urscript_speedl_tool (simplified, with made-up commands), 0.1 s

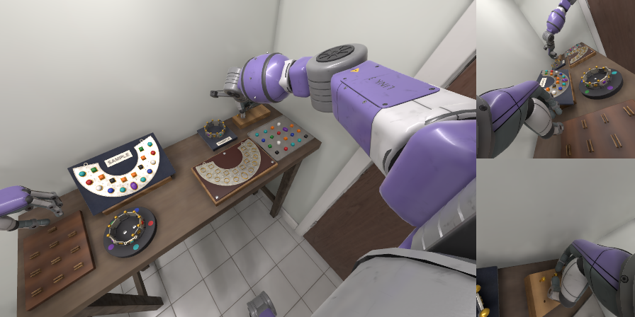R 29 483 614, 14 99 -2, 19 -1 98, 5, tips 17 33 106, 18 62 108, 6 43 74, -10 40 66. L -455 434 165, 12 98 16, -60 20 -78, 16, tips 15 -31 124, 24 -61 125, 6 -62 125, -10 -40 66. Base. Head -34 52. Camera 508, 0 79 62, 100 0 0

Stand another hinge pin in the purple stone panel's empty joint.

right: speedl(in_tool([0.004, -0.001, -0.005, 0.00, 0.00, 0.00]), a=5)
right: rq_move(253)
right: set_thumb([0.000, 0.020, 0.000])
right: set_index([0.004, -0.030, 0.006])
right: set_middle([0.000, 0.000, 0.000])
right: set_ring([0.000, 0.000, 0.000])
left: speedl(in_tool([0.000, 0.000, 0.000, 0.00, 0.00, 0.00]), a=5)
left: rq_move(213)
left: set_thumb([0.000, 0.000, 0.000])
left: set_index([0.000, 0.000, 0.000])
left: set_middle([0.000, 0.000, 0.000])
left: set_ring([0.000, 0.000, 0.000])
set_base([0.000, 0.000, 0.00])
set_head([0.00, 0.00])
